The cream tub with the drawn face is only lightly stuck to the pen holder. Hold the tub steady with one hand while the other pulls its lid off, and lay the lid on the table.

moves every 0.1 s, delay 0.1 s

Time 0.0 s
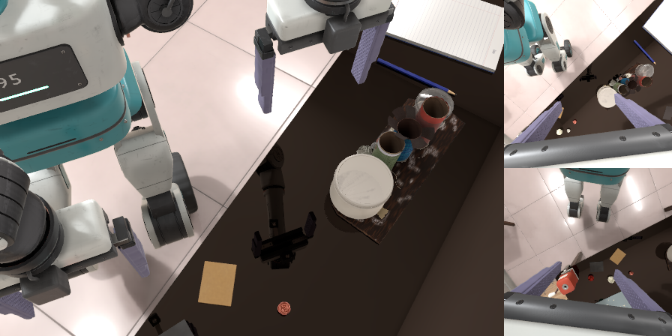C563 R450648282500600500593500536128e376595289 L520638347500600500593500535128e512584421

hold
L506504502500503499500
L516509505500507499500
L528516509501512498500
L537521512501515497500
L541523514501517496500
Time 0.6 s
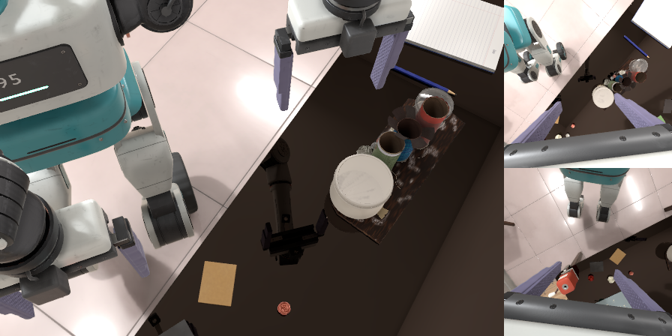C563 R450648282500600500593500536128e376595289 L534646352503600500599497516128e518592423

L542524514501518496500e514526509
L542524514502519496500
L542524514502519496500
L543524514502518496500
L543524514501518495500
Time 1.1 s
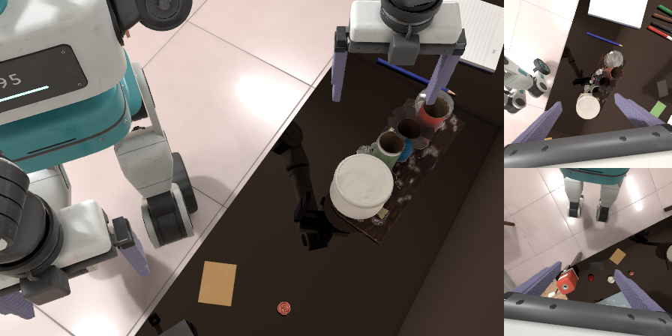C563 R450648282500600500593500536128e376595289 L554658358509600500598491484128e525607428

L543523514501518495500e502513507
L543523513501518495500e501509505
L543524513502518496500e501507503
L542524514502518496500e502508502
L538521512501516496500
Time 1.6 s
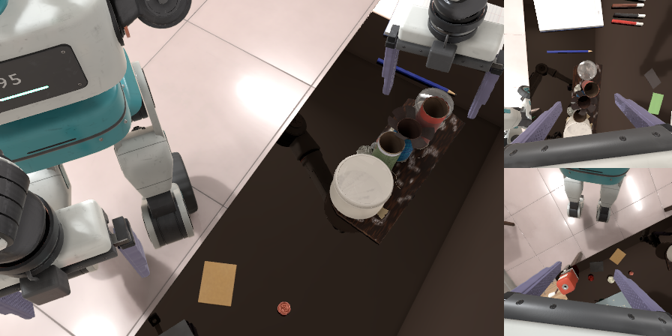C563 R450648282500600500593500536128e376595289 L578672366515599498586486451128e527613430

L531516510500513496500
L521511507501509497500
L510505503
L504501501500501499500
hold
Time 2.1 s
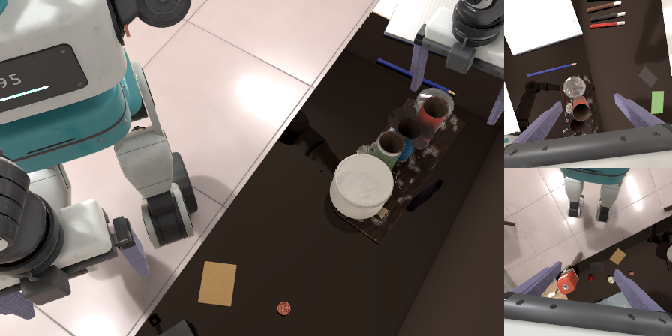C563 R450649282500600500593500536128e376594289 L587677369519598497578483439128e528616430

hold
hold
R504504504503503499491 L500511498500501500500
R509508509506507497500 L500523497500502500500
R513512514508510496500 L500536498500502500500
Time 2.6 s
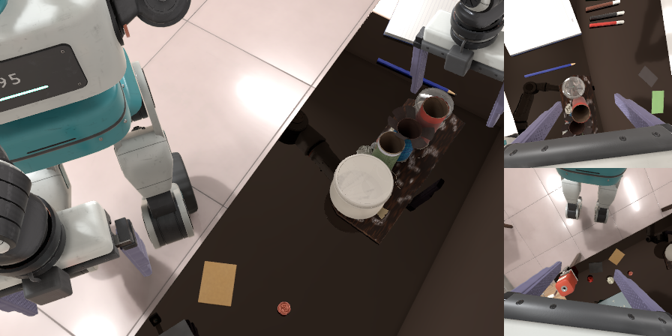C563 R452650284502600504595496531128e377596288 L587682368519598496577483438128e528616430

R515515516510512496500 L500543500
R517516518511513495500 L500541500
R518516518512513495500 L500533499
R517515517512513495500 L500524500
R518515516511514494500 L498516500
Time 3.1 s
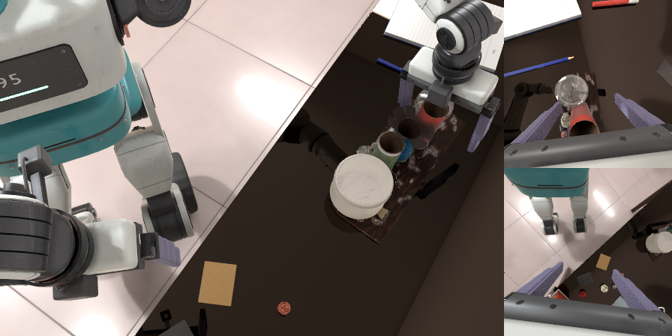C563 R461659293514596523599485505119e377603284 L588701368519598496576483438128e529619429

R518515517511514494500 L491507497500501500500
R518515517511513495500 L481505493500503500500
R518515517511513495500e496512493 L473505489500505499500
R518515517512513495500e494512493 L466505486499506499500
R518515516512513495500 L463505485499506500500
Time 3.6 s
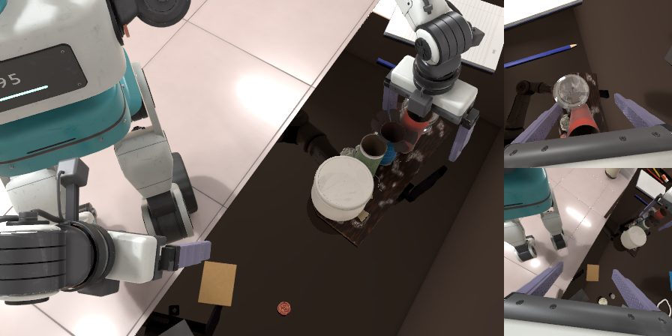C563 R471667303531588537594477475119e375610280 L576702364518598495572483433128e528617430

R519515516511513495500 L464505486499506500500
R519514515511513495500 L468504487499506499500
R517513514510512495500 L474504489498504499500
R514511511508510496500 L484504493498502500500
R511508508506507497500 L492504496499501500500
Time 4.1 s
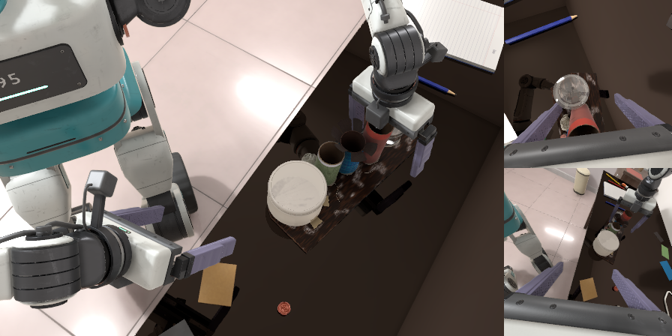C563 R481675311548576544583477449119e373618276 L561702358517598494566484426128e527615431

R506504504503504498500 L497504498
hold
L499504499498500499500
hold
L500504499
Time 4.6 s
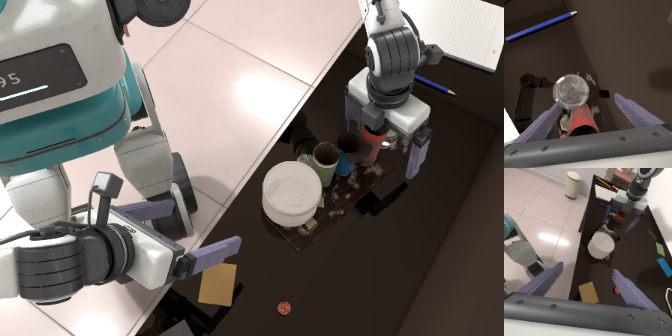C563 R481675312550574544581477446119e373619276 L561702358517598494565484426128e527615431

R501500501501500500500 L500502499
R505499504503503499500 L500491499
R510499507506507497500 L500476499
R513498511508510496500 L500459499
R516497513510512495500 L496451498499501501500
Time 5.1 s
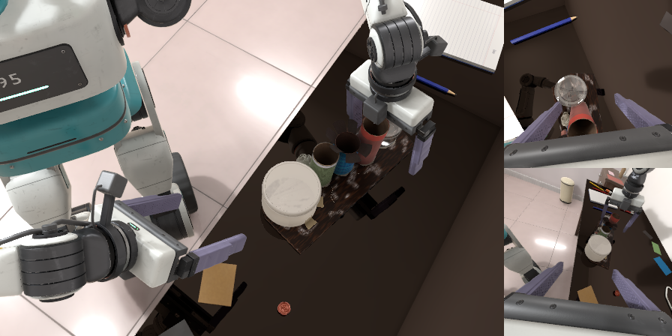C563 R486675316559567545573479435119e373621276 L560689357518598493565483426128e525613432

R518498514512513495500 L486454492498504506500
R518498514512514495500 L474463485497506511500
R518498514512514495500 L466476481496508515500
R518499514512513495500 L463487480495509516500
R518502514511513495500 L462494479495509516500
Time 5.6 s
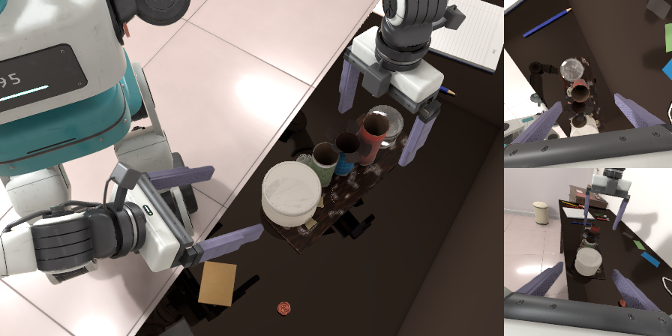C563 R496674324575551541552491415119e374621276 L544674349493599485558492419128e527617431

R518507513511513495500 L462496480495510516500
R515520511510511495500 L463497480495510516500
R512533508507509496500 L463497480495509516500
R507537504504506498500 L462497480495509516500
R502533501 L464498481495509515488
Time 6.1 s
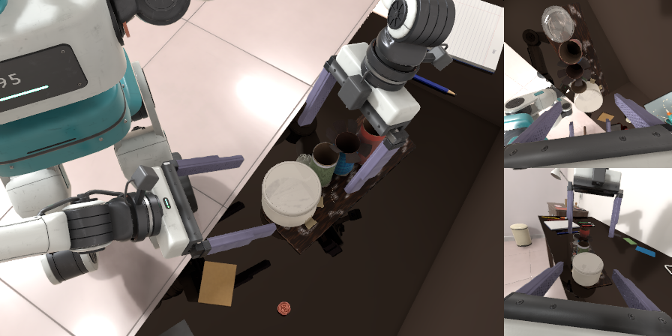C563 R502686328584541534538500407119e385621280 L526673339465591481545498411128e533626424

R500521499 L472505485496507512500
R500509499 L481511490497504509500
L490509495
L496505498500501501500
L500503500
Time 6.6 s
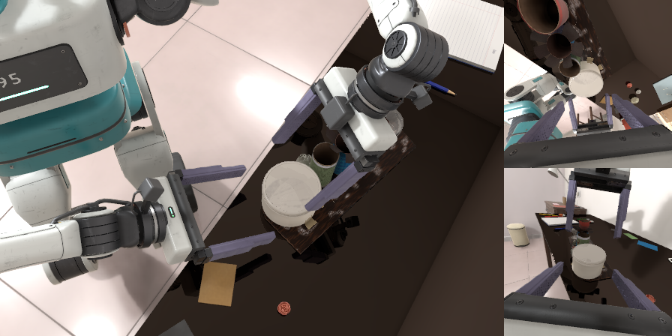C563 R502692328585541534537500407119e386626280 L516676334451585480538500407116e535630420

hold
hold
hold
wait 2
R508504503 L499511500
R517508507 L498522499
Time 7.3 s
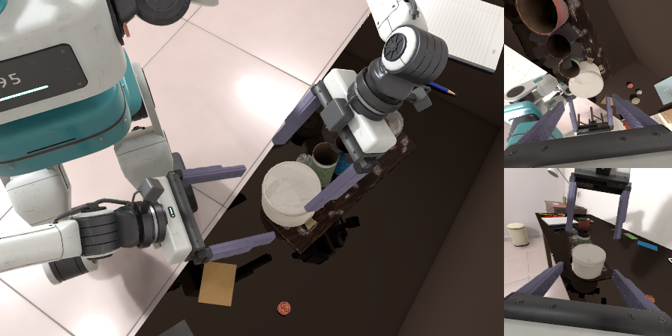C563 R504693328585541534537500407119e387626280 L516678334451585480538500407116e535630420

R524511511 L499527499
R528513511 L498526499
R525512510 L498521500
R520510508 L500514500
R515507505 L500507500
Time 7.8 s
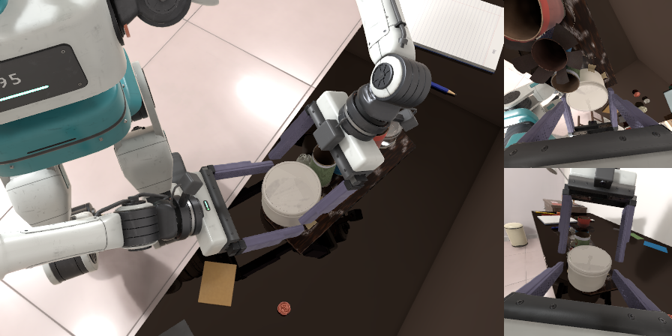C563 R517699334584541534538500407119e398635287 L515690333451585480537500407116e535629420

R510505504
R505502502
L500500500
hold
R500500500500500500471 L500500500500500500481
hold
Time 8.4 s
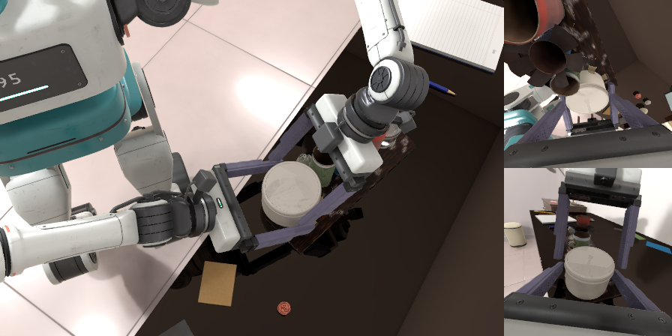C563 R520700335584541534538500407119e400637288 L515691333451585480538500407116e535629420

hold
hold
hold
hold
hold
L500500500500500500495
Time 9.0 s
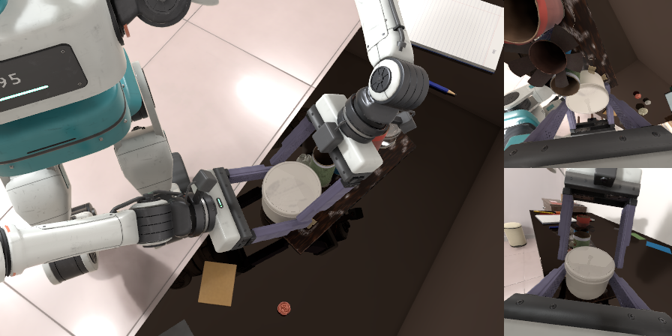C563 R520700335584541534538500407095e400637288 L515691333451585480538500407101e535629420

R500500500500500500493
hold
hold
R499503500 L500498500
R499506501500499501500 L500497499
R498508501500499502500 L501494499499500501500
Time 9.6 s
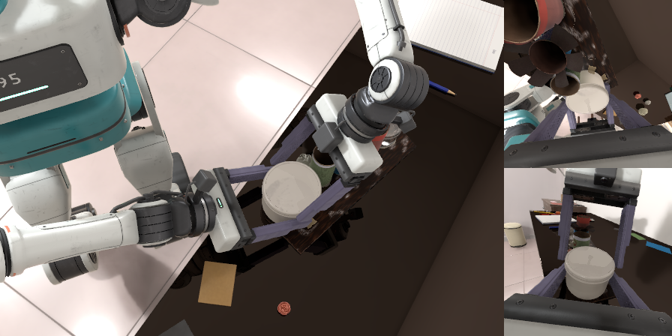C563 R520700335585541535538500407095e400638288 L516691333451585480538500407101e535629420

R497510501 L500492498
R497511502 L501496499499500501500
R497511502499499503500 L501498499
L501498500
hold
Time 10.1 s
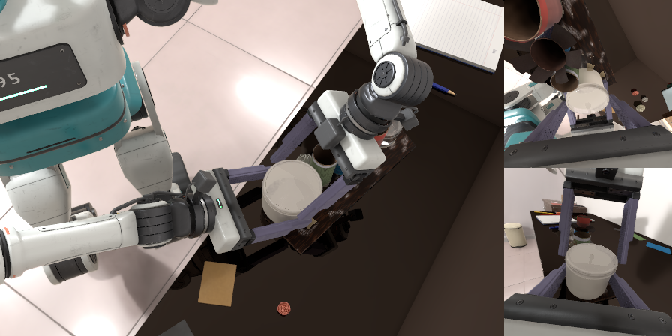C563 R520700335585540535538500407095e400639288 L516688333450584479538499407102e535629421

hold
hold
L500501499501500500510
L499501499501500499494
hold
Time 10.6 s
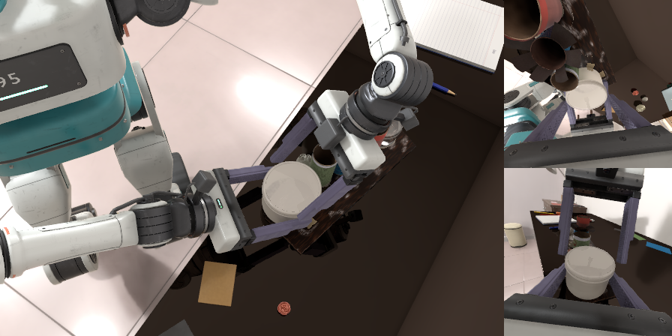C563 R520700335585540535538500407095e400639288 L515688333451585480538500407104e535630420

hold
L501501500
hold
hold
L501501499500500500512
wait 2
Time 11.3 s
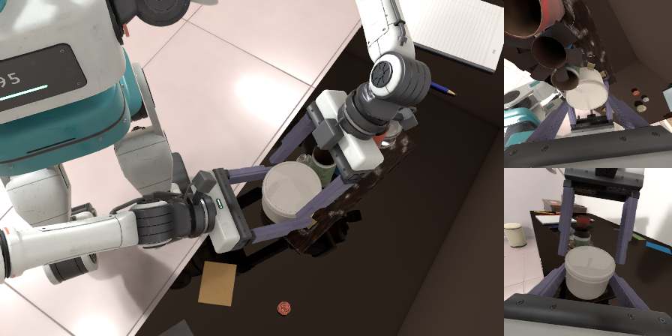C563 R520700335585540535538500407095e400639288 L515688333451585480537500407101e535630420

hold
L501502500
L501505501
L501507501
L501506501
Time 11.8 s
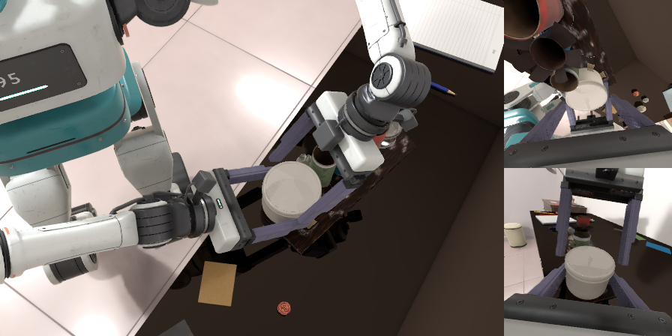C563 R520700335585540535538500407095e400639288 L515689333451585480537500407110e535630420

hold
L501501500
L501501500500500500486
hold
hold
hold
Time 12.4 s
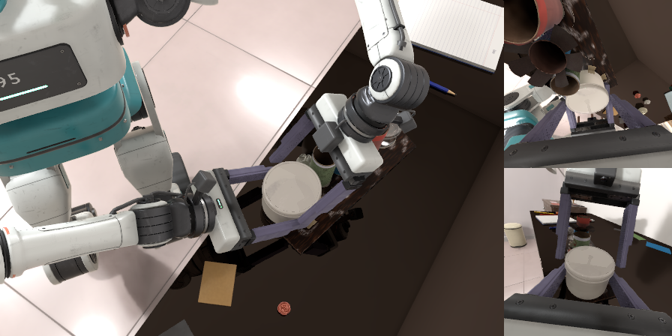C563 R520700335585540535538500407095e400638288 L516691333451585480537500407100e535629420

hold
hold
L500500500500500500495
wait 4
L501501500
hold
L501501499
L501501499
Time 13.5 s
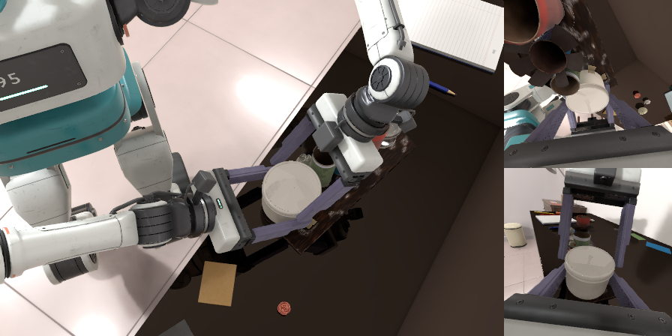C563 R520700335585540534538500407095e400638288 L516691333451585480537500407100e535629420

hold
hold
L501499499
L501498499
L501496499499499501500
L501495499
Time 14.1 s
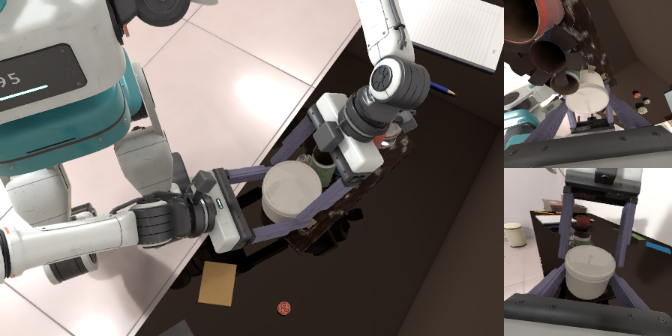C563 R520700335585540534538500407095e400638288 L516689333451584479538499408100e535629421

L502496499
L502496499
hold
hold
hold
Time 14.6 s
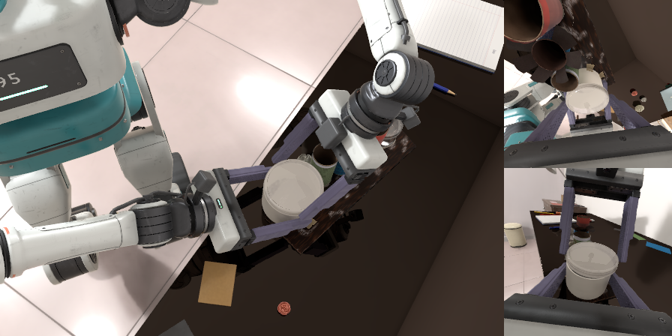C563 R520700335585540534538500407095e400638288 L516688333451584479538499408100e535629421

R498508501499499502500 L502491496
R499505501500500502500 L504483490501501500500
R499503500500500501500 L508483480
R500501500 L513487471
L517492463
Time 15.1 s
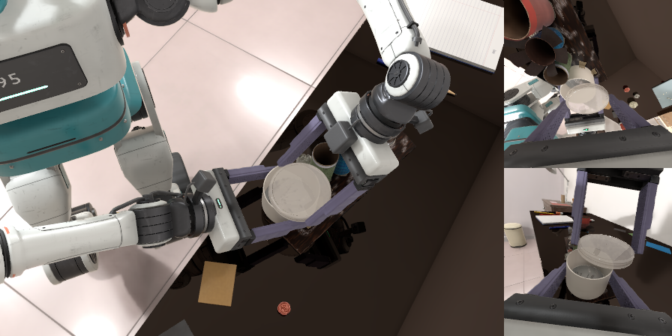C563 R519700335585541534538500407095e400638288 L521680323450584480537500407100e539641410

R500500500500500500500 L519498457500499499500
L519508454
L519518455500500499500
L518528458
L516536463
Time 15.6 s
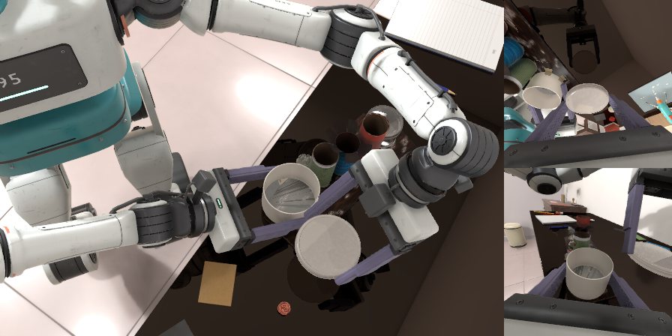C563 R519700335585541534538500407095e400638288 L530686301450584481537501407100e538655380

L513538471
L510536480
L506529490
L503521497
L501513500
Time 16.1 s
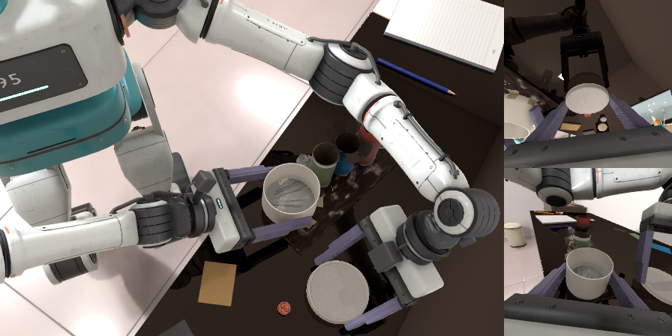C563 R519700335585541534538500407095e400638288 L534704292451585480538500407100e535660372

L500508501500500500516
L500504500
hold
hold
hold
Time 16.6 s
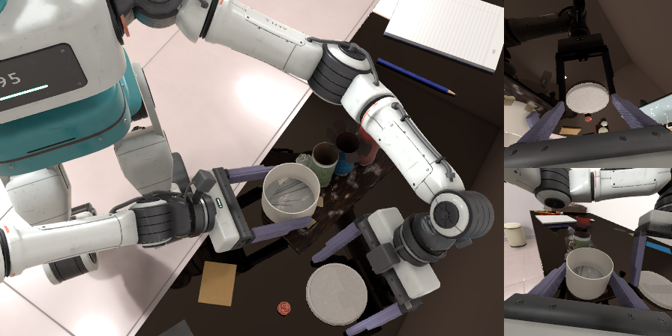C563 R519700335585541534538500407095e400638288 L534705292451585480538500407116e535661372

hold
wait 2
R500501499500500500524 L500489499
L500474499
R500500500 L500458501500500499500e505482495
L502451504500499499512e505480498
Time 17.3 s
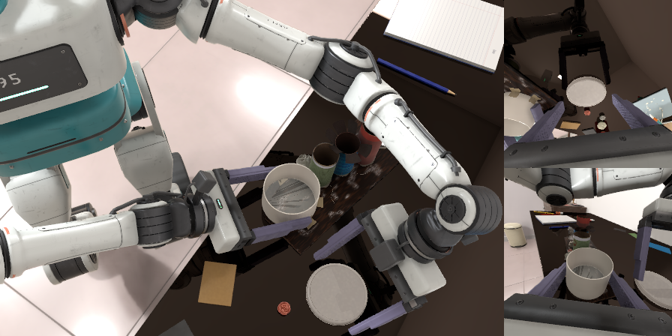C563 R520700335585541534538500407112e400638288 L534691292452585480538500407116e536657371

L507452515502497496500e507477509
L511459527503496492500e510474523
L516471540503494489500
R499500499 L519483547504492488500
R492497497 L521489550505491487500
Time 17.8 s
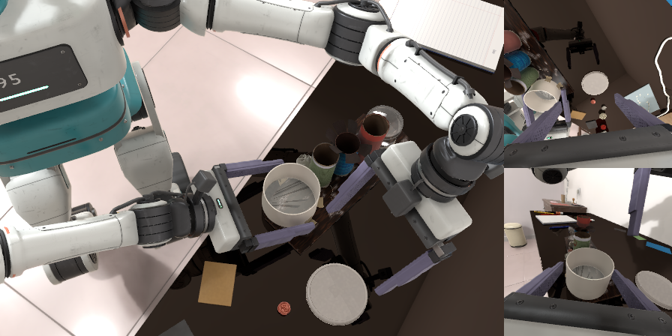C563 R519700335585541534538500407119e400638288 L541675309468593480547497412128e541646386

R483491493 L522490551505491486500
R473486489 L522490552505492486500
R468482487 L521491552505492486500
R469475488 L521491552505491486500
R473468490 L522491552505491486500
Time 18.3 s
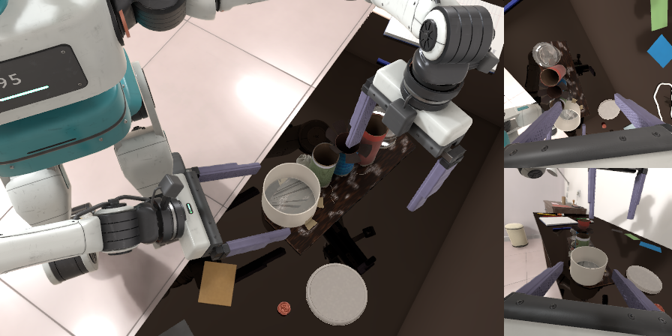C563 R504690329585541534537500407119e388626281 L554669340501599486561489422128e538636413

R477465491 L522495552505492486500
R480466492 L520502549505492487500
R485473495 L513515532503495492500
R490481496 L505526514502498497500
R495491497 L502521504501499499500
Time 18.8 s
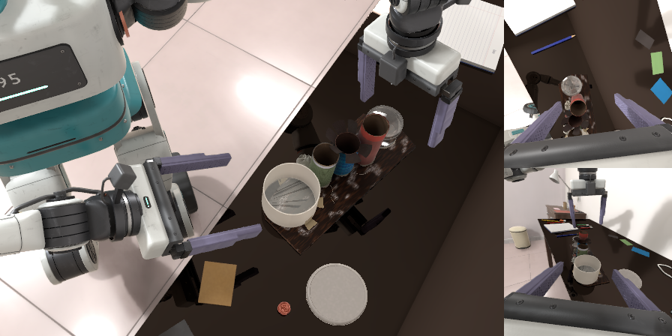C563 R495676325585541534537500407119e376614279 L561674358518598493566483427128e528626433

L500509500
hold
hold
L500500500
hold
hold
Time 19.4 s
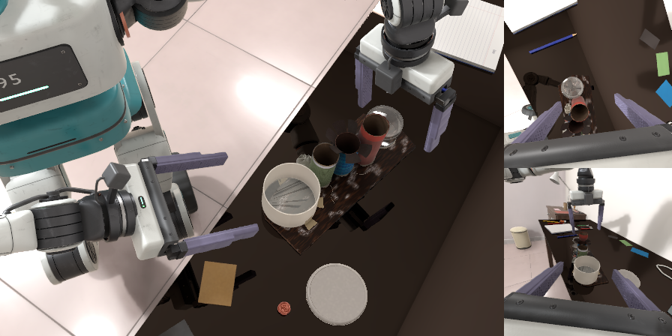C563 R495675325585541534538500407119e375614278 L561677358518598493566483427128e528625433

hold
hold
L500499500
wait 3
L499512500
L498525500
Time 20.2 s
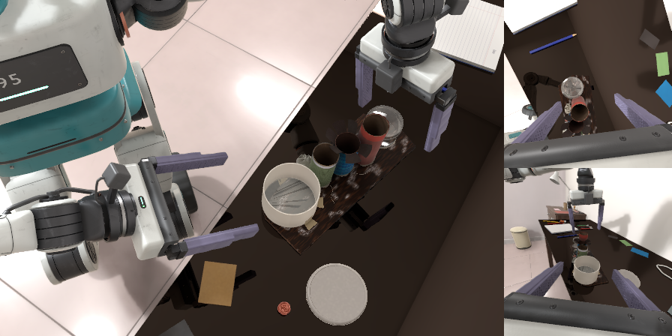C563 R495675325585541534538500407119e375614278 L561680358518598493566483427128e528625434

L499537500
L500543500
L499539500
L500531500
L500522500
